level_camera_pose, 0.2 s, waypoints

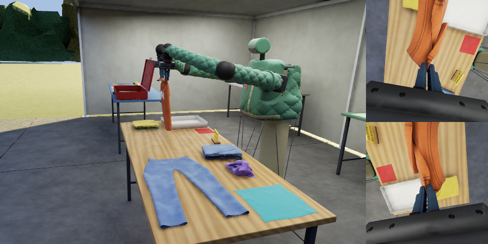R -159 193 2104, 4 99 -13, -95 0 -30, 4. L -114 192 1965, -4 99 13, 95 0 30, 5. Base. Camera 644, 1 25 97, 100 -3 0
R460548776504599487405500470004 L472548741496599513595500530005 B500500500

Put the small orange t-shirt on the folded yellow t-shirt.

R460548776504599487405500470000 L472548741496599513595500530006
